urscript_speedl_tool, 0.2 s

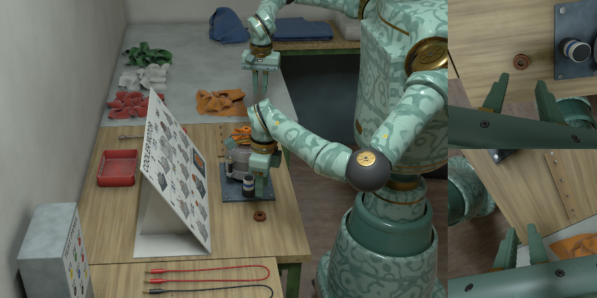R 107 749 1539, 0 100 0, -98 0 21, 16. L 93 842 1153, 0 100 1, 29 -1 96, 40. Base. Camera 946, 0 53 85, 100 1 0

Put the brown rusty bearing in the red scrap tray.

speedl(in_tool([0.000, 0.000, 0.000, 0.00, 0.00, 0.00]), a=5) # right
rq_move(217) # right
speedl(in_tool([0.000, -0.007, 0.133, 0.00, 0.00, 0.00]), a=5) # left
rq_move(163) # left
set_base([0.000, 0.000, 0.00])
